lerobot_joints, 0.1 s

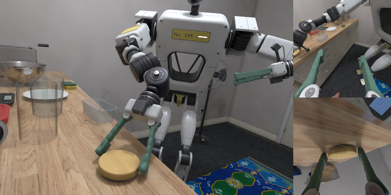R joints 92 1 -68 39 -26 -53 -85, 888 -119 24, 71 -17 -69, 23 97 0, 109. L joints 78 68 -50 113 -57 44 -148, 443 217 214, -14 -91 -39, -94 25 -24, 124. Torso joints 486. Camera 1272 -6 289, -95 -17 -25, -20 97 12
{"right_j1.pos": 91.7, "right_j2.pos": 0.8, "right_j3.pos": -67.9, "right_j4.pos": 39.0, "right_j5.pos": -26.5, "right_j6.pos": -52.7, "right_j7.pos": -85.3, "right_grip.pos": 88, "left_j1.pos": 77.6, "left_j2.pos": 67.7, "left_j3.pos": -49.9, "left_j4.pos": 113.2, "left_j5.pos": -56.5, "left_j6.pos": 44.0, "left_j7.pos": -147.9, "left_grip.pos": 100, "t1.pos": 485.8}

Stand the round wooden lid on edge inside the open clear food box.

{"right_j1.pos": 91.8, "right_j2.pos": 0.7, "right_j3.pos": -67.9, "right_j4.pos": 38.6, "right_j5.pos": -26.4, "right_j6.pos": -52.4, "right_j7.pos": -85.5, "right_grip.pos": 56, "left_j1.pos": 77.6, "left_j2.pos": 67.7, "left_j3.pos": -49.9, "left_j4.pos": 113.3, "left_j5.pos": -56.5, "left_j6.pos": 43.9, "left_j7.pos": -147.9, "left_grip.pos": 100, "t1.pos": 485.8}
